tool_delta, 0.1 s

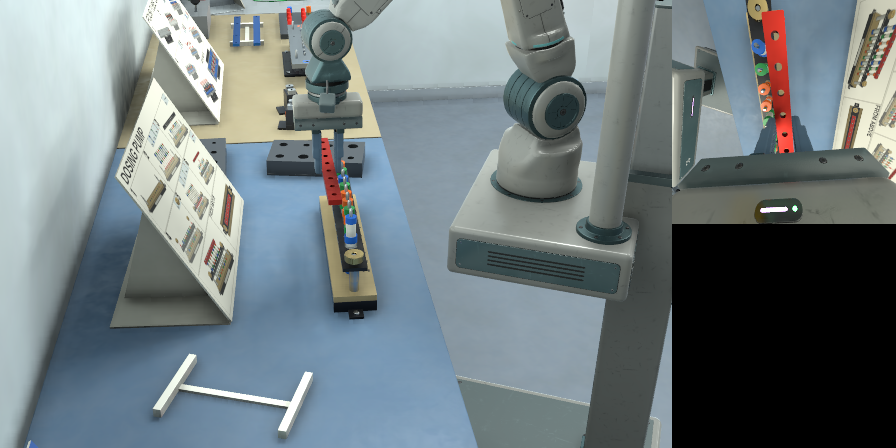R -21 665 1428, -1 100 -1, -99 -1 -10, 21. Base. Camera 844, -1 48 88, 100 1 0

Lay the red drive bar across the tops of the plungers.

R500500504500500501479 B500500500
